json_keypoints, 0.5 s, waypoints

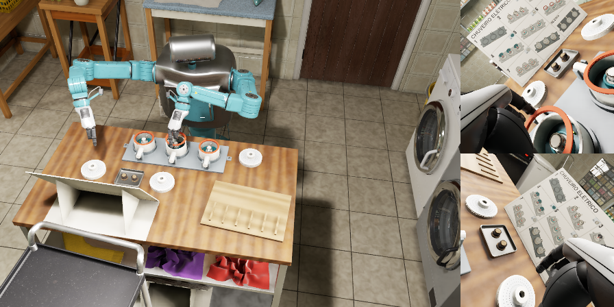R 638 -330 151, 0 0 -100, 90 44 0, 47, tips 15 5 125, 15 89 125, 6 43 75. L 529 -5 94, 0 0 -100, -99 16 0, 60, tips 15 3 125, 15 -98 126, 6 -45 63. Base. Camera 1863 406 1418, -69 -9 -72, -15 99 2
{"right": {"points": [637.8, -330.3, 271.1, 607.7, -344.8, 151.2, 667.7, -315.7, 151.1], "thumb": [15.3, 4.5, 124.7], "index": [15.4, 89.1, 125.4], "middle": [6.3, 43.3, 74.5]}, "left": {"points": [529.3, -5.2, 213.8, 489.9, 1.1, 93.8, 568.7, -11.5, 93.8], "thumb": [15.4, 3.3, 124.6], "index": [15.3, -98.1, 125.9], "middle": [6.0, -44.8, 62.5]}, "base": [0.0, 0.0, 0.000]}

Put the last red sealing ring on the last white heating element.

{"right": {"points": [637.7, -330.2, 271.4, 608.1, -344.3, 151.2, 668.4, -315.7, 151.6], "thumb": [15.2, 4.5, 124.7], "index": [15.4, 89.7, 124.9], "middle": [6.3, 43.3, 73.8]}, "left": {"points": [528.7, -6.7, 206.7, 497.0, -2.5, 86.6, 560.9, -12.3, 86.8], "thumb": [15.0, -9.4, 126.2], "index": [14.9, -86.8, 127.9], "middle": [6.1, -44.9, 62.6]}, "base": [0.2, 0.4, 0.000]}
